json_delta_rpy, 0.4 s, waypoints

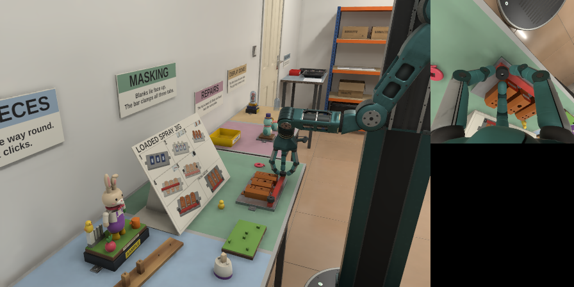R 25 -398 54, 4 2 -100, 98 20 4, 31, tips 0 -23 153, 21 12 153, -21 12 153. Base. Camera 1179 -212 601, -86 -36 -36, -39 92 0

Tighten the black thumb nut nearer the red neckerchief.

{"arm": {"position": {"x": -0.3, "y": 0.8, "z": -7.1}, "rotation": {"roll": -2.8, "pitch": 0.8, "yaw": 13.5}, "index": {"index_x": 0.0, "index_y": 0.3, "index_z": 0.0}, "middle": {"middle_x": 0.0, "middle_y": 0.2, "middle_z": 0.0}}}
